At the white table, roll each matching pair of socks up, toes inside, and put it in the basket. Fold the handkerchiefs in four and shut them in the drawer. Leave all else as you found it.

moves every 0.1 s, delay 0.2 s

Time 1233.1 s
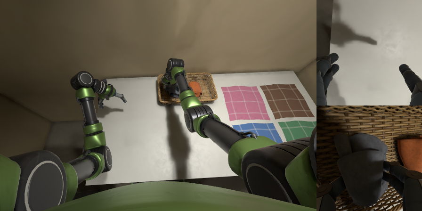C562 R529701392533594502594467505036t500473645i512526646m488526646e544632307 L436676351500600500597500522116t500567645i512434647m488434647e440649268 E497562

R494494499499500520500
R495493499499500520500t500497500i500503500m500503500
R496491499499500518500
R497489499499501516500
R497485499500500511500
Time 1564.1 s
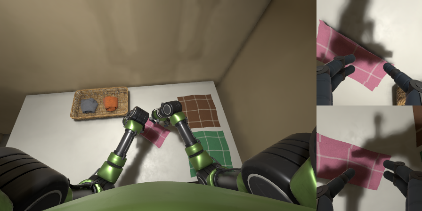C562 R504708333504600498597495478053t500464646i512535647m488535647e556652252 L468709322509600500402509518053t500536646i512465647m488465647e444652240 E497562

R482499511498518503500 L518498494505520502500m500499500
R483499510498518503500t500497500i500503500m500502500 L517498494504520502500t500503500i500497500m500498500
R485499509499516503500m500502500 L515499495503517502500m500498500
R488499507499513503500 L512499496503514502500
R493499504500508502500 L508499497502509501500
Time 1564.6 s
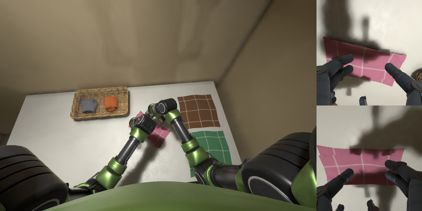C562 R497708338498600494587499451061t500460646i512538647m488538647e554652257 L476708320505600504412503548061t500540646i512462647m488462647e441652237 E497562

R496499502500504501500 L504499498
R499499500500502500500 L502499498501502500500
hold
hold
hold
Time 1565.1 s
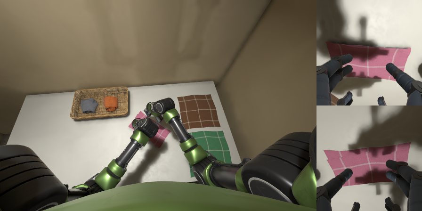C562 R494708340496600494582500442063t500459646i512540647m488539647e553652258 L479708319504600506418500558063t500541646i512460647m488461647e440652236 E497562

R500501499 L500501500
R499502499 L500502500
R497507498500499500500 L500507501500499500500
R495512497 L500512502499499499500
R493519496500498499500 L499518503499499499500
R492523495 L499523503499498499500
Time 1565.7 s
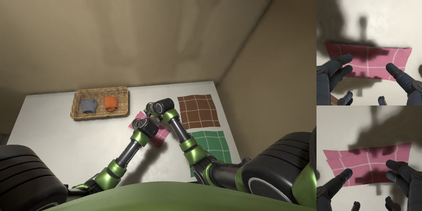C562 R493709340496600493582500443063t500459646i512540647m488539647e553652258 L479709319504600507418500557063t500541646i512460647m488461647e440652236 E497562

R492525495499498499500 L499525504500498499500
R492525494499499499500 L499525504500498499500
R494522496499499499500 L499522503500499499500
R496518497 L500518501
R498515498 L500515500
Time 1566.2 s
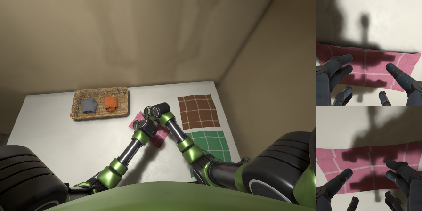C562 R490720338498600492583498445063t500459646i512540647m488539647e551652260 L478720321506600505417502555063t500541646i512460647m488461647e441652237 E497562

R499513498 L500513499
R500512499 L500512499
R501511499 L500511499
R501510499 L501510499
R500508499 L500508499
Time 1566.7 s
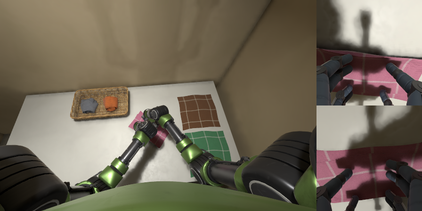C562 R489727338498600492583497445063t500459646i512540647m488539647e550652261 L478727322506600505417502555063t500541646i512460647m488461647e442652239 E497562

R500505500 L500505499
L500503499
hold
hold
Rt500503500i500498500m500498500 Lt500497500i500503500m500503500
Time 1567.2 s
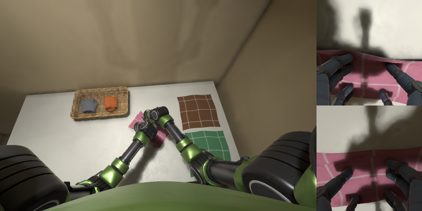C562 R489729338497600492583498445062t500460645i512540647m488539647e550651263 L478729322506600506417502555064t500541646i512460647m488461647e442652240 E497562

Rt500510499i500493499m500493499 Lt500490499i500508499m500508499
Rt500516497i500488498m500488498 L500503499499500499500t500483497i500513498m500512498
Rt500518497i500486498m500486498 Lt500482497i500514498m500513498
Rt500515497i500486498m500487498 Lt500484497i500514498m500512498
Rt500510499i500489500m500490499 Lt500490498i500511499m500510499
R500501499500500499500t500504500m500494500 Lt500496500i500506500m500506500
Rt500501501i500497501m500498501 Lt500500501i500503501m500502501
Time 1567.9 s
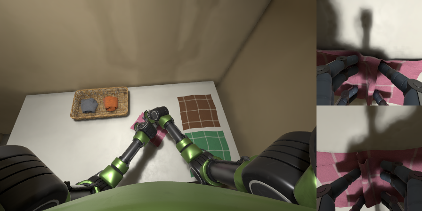C562 R489729338498600492583498445032t500477642i512527644m488526645e550651262 L478729322507600505417503555033t500524643i512473644m488474645e443652240 E497562

Rt500497502i500500501m500501501 Lt500503502i500499502m500498501
Rt500494502i500502501m500504501 Lt500505502i500497502m500496501
R500501499499499499500t500492503i500504502m500505502 L499501500500500499500t500507502i500495502m500495501
Rt500495503m500502502 Lt500504502i500497502m500498501
Rt500496502i500503501m500501500 Lt500500501i500500501m500502500
